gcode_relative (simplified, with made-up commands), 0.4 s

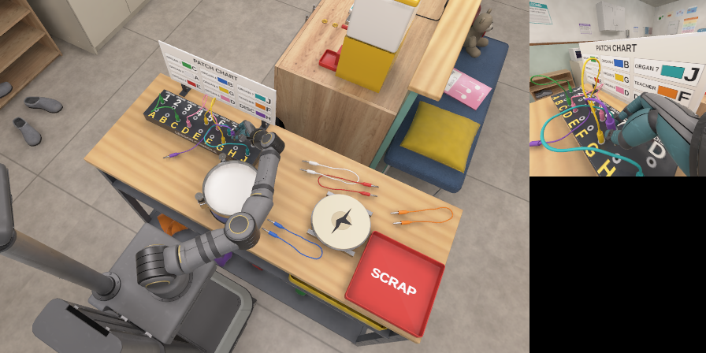R 597 78 144, -31 67 -67, 91 42 0, 3, tips 13 28 104, 13 49 106, 6 38 53. Base. Camera 9 -381 1259, 39 22 -89, 49 -87 0

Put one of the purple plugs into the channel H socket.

G91 G1 X0.2 Y-0.4 Z-0.2 A0.0 B0.0 C0.0 S0.0
